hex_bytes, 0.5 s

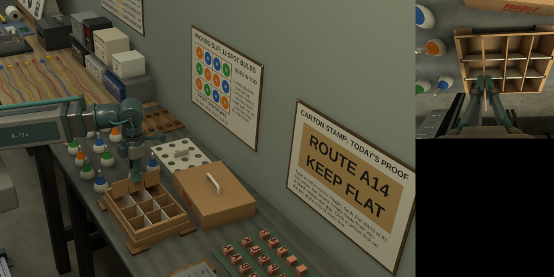R -209 925 1284, 0 100 0, 53 0 -85, 2. Base. Camera 1868, 1 52 85, 100 -2 0

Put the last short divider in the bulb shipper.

7F2803A5B800800800FFF800800800
